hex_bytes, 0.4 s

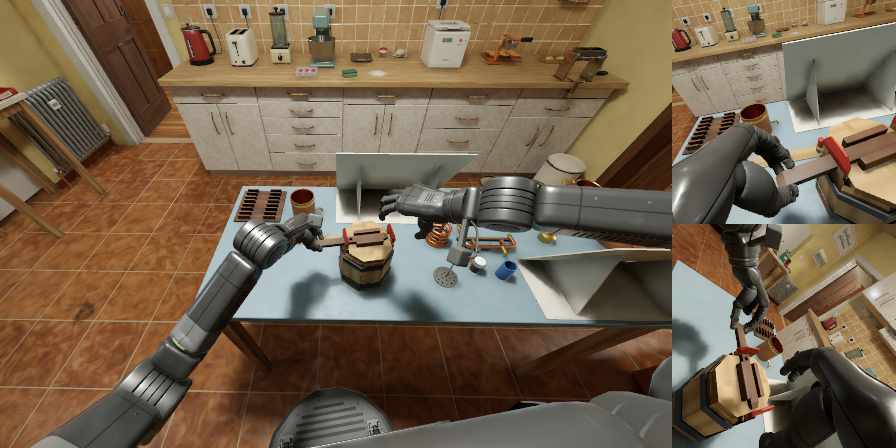R 149 419 377, -6 94 34, -82 -23 52, 73, tips 15 2 124, 24 91 125, 7 91 125, -10 40 66, -22 39 59. L -47 510 396, 46 88 11, 15 5 -99, 15, tips 15 -31 125, 23 -61 125, 5 -60 125, -10 -43 55, -22 -42 51. Base. Head -8 48. Camera 671, 0 74 67, 100 0 0

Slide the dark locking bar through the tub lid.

8008008008008008003C78008008008008008008008008008008008008008008008998038567FD8187FDFF7800800800800800800800800800800800800800800800800800800800800
